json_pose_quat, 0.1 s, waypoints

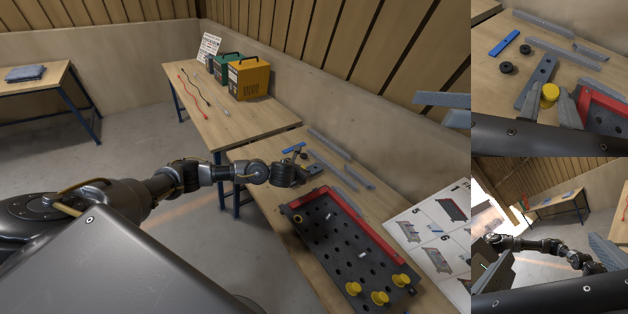R 466 -99 594, -7 99 -11, 97 5 -23, 110. L 673 39 165, 80 -26 -55, -31 -95 0, 24. Base. Camera 121 40 727, 61 35 -72, 50 -87 0
{"right": {"position": [0.466, -0.099, 0.594], "rotation": [0.537, -0.567, -0.485, -0.394], "gripper": 0.110}, "left": {"position": [0.673, 0.039, 0.165], "rotation": [0.073, 0.869, -0.137, 0.471], "gripper": 0.024}, "base": [0.000, 0.000, 0.000]}

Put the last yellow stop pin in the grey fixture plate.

{"right": {"position": [0.465, -0.098, 0.595], "rotation": [0.536, -0.567, -0.485, -0.394]}, "left": {"position": [0.640, 0.027, 0.171], "rotation": [0.087, 0.864, -0.162, 0.468], "gripper": 0.000}, "base": [0.000, 0.000, 0.001]}
